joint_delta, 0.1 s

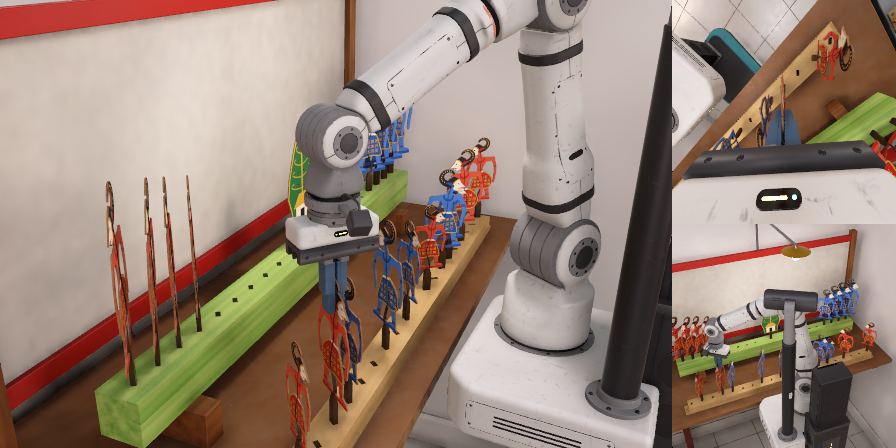R joints -59 7 114 1 60 -85, 278 363 1031, -1 0 -100, 60 80 0, 2. Torso joints 447. Base. Camera -90 1073 1468, 42 -82 -38, -89 -46 0

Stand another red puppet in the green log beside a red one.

R500499498500503500498
